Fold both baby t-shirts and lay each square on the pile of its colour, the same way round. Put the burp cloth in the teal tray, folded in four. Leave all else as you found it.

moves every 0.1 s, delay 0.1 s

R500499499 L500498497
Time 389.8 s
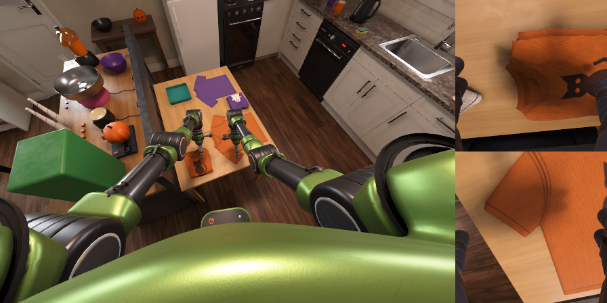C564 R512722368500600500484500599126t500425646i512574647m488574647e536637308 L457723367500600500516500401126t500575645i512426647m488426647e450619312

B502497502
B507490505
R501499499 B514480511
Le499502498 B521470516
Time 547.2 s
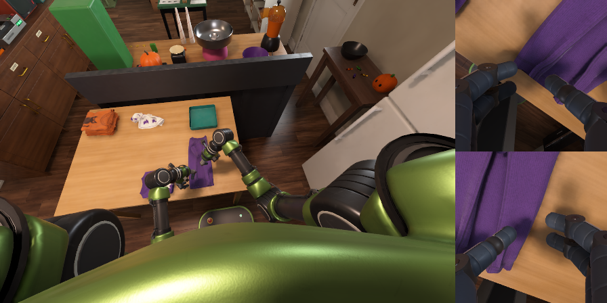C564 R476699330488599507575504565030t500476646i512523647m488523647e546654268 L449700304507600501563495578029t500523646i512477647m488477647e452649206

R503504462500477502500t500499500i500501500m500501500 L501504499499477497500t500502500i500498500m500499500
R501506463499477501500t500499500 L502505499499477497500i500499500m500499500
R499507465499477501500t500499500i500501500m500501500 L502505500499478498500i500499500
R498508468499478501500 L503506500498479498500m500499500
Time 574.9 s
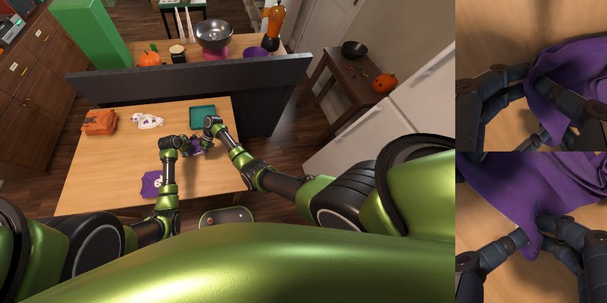C564 R465708357478597513532495595003t500491642i512512644m488511645e530643294 L443708351513599495515503599002t500509642i512490645m488490645e444654251

R501464503504502503500 L500464504501504500500
R501465502504504503500 L500465503502504500500
R502466502503506503500 L500466503502505500500
R502469501503506503500 L500469502502505500500
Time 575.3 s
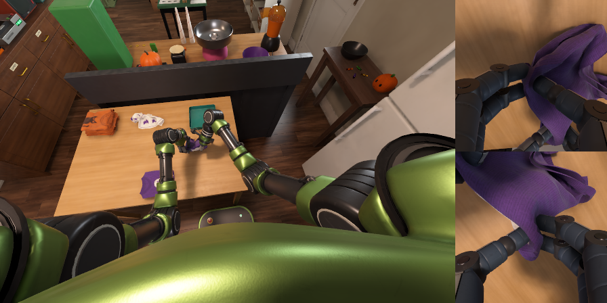C564 R465696358476595518535492593003t500491642i512512644m488511645e531645292 L442696353513599496520501598002t500509642i512490645m488490645e443654253

R502475501502506503500 L500474502502504500500
R501481500502505503500 L500481501502503500500
R501489500 L500489500501502500500
hold
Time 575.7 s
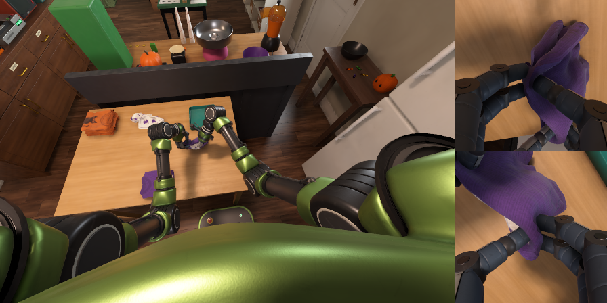C564 R465687359474594522542491590003t500491642i512512644m488511645e533646290 L442687354513599498524499597002t500509642i512490645m488490645e443654255

L500498499
R501499499
hold
hold
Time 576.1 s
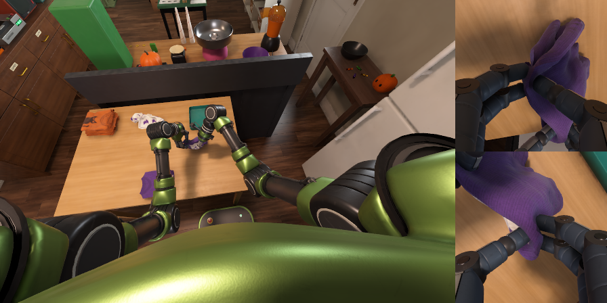C564 R465687359474594522542490590003t500491642i512512644m488511645e533646290 L442687354513599498525499597002t500509642i512490645m488490645e443654255

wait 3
R501496499e500496501 L500496499e500496501
R501489499e500489501 L500489499e500489501
R501479499e500480501 L500479499e500481501
R501471499e500475502 L501471499e500475502
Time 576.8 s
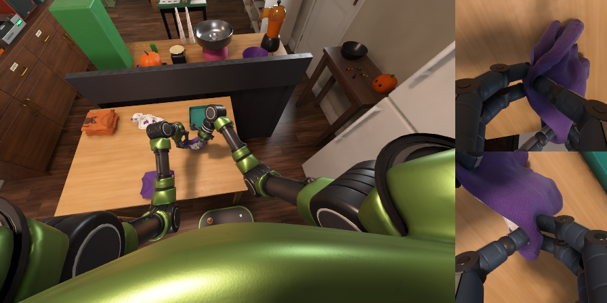C564 R465687359474594522542490590003t500491642i512512644m488511645e533646290 L442687353513599498525499597002t500509642i512490645m488490645e443654255

R501467499e499473502 L501467499e500473503
R501469499e499473502 L501470499e500473502
R501472500e500473502 L500472499e500474502
R501474500e500474501 L500473499e500474501
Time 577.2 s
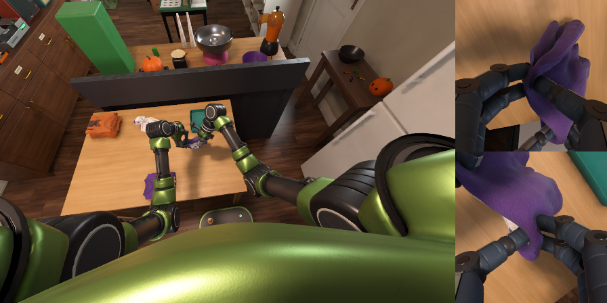C564 R465685359474594522542490590003t500491642i512512644m488511645e532645290 L442685354513599498525499597002t500509642i512490645m488490645e443653255

R501474500e500474501 L500474499e500474501
R501474499e500474501 L500475499e500474501
R501476499e500474500 L500477499e500474500
R501482499e500476500 L501482499e500476499
